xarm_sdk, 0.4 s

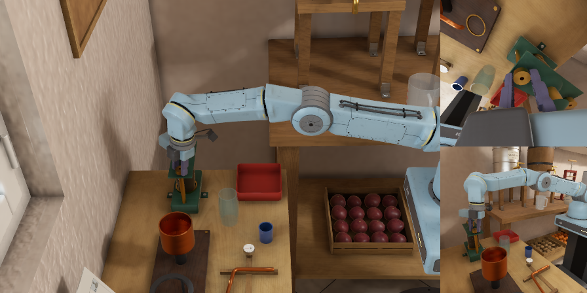R 801 -32 167, 8 4 -100, 75 -67 4, 25. Camera 544 1181 1224, 10 -78 -62, -100 -7 -6
arm.set_servo_cartesian([801.2, -31.5, 166.6, 177.9, -4.9, 48.4])
arm.set_gripper_position(297)

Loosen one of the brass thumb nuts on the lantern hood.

arm.set_servo_cartesian([797.0, -40.9, 165.4, 176.1, 0.8, 94.3])
arm.set_gripper_position(201)
